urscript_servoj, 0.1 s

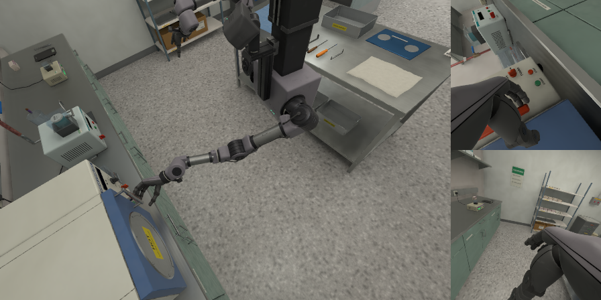R joints 13 146 107 -81 82 -65, 383 -472 1334, 38 -13 -92, -9 -99 11, 96, tips 15 -12 123, 26 105 124, 5 106 125, -16 106 122, -40 102 103. L joints 53 -16 41 -46 -26 -46, 837 144 1029, 72 64 -27, -64 76 7, 56, tips 15 -12 124, 24 -82 126, 5 -85 126, -14 -85 122, -36 -83 109. Torso joints 415. Base. Camera 516 642 1925, -13 -53 -84, -90 41 -12
servoj([0.2319, 2.5439, 1.8710, -1.4127, 1.4276, -1.1271]) # right
rq_move(0) # right
set_thumb([0.015, -0.012, 0.123]) # right
set_index([0.026, 0.105, 0.124]) # right
set_middle([0.005, 0.106, 0.125]) # right
set_ring([-0.016, 0.106, 0.122]) # right
set_little([-0.040, 0.102, 0.103]) # right
servoj([0.9326, -0.2868, 0.7211, -0.8020, -0.4455, -0.8060]) # left
rq_move(106) # left
set_thumb([0.015, -0.012, 0.124]) # left
set_index([0.024, -0.082, 0.126]) # left
set_middle([0.005, -0.085, 0.126]) # left
set_ring([-0.014, -0.085, 0.122]) # left
set_little([-0.036, -0.083, 0.109]) # left
set_torso([0.415])
set_base([0.000, 0.000, 0.0000])

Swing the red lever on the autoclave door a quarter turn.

servoj([0.2310, 2.5470, 1.8781, -1.4084, 1.4251, -1.1198]) # right
servoj([0.9256, -0.2741, 0.7475, -0.7885, -0.4601, -0.8130]) # left
rq_move(147) # left
set_index([0.023, -0.071, 0.124]) # left
set_middle([0.005, -0.069, 0.123]) # left
set_ring([-0.014, -0.081, 0.122]) # left
set_base([0.000, 0.000, -0.0002])
